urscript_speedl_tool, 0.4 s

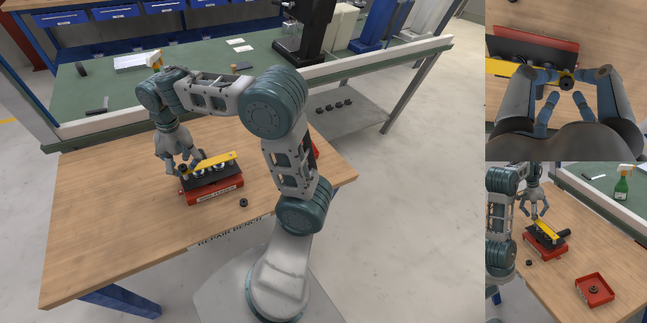R -197 539 444, 0 100 0, -99 0 17, 44, tips 0 -31 157, 32 0 157, 0 31 157, -32 0 158. Base. Camera 687, 0 76 65, 100 0 0

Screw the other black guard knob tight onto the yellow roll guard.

speedl(in_tool([0.019, -0.136, -0.041, 0.00, 0.00, -0.54]), a=5)
rq_move(183)
set_thumb([0.000, 0.000, 0.000])
set_index([0.003, 0.000, 0.000])
set_middle([0.000, 0.003, 0.000])
set_ring([0.000, 0.000, 0.000])
set_base([0.000, 0.000, 0.000])
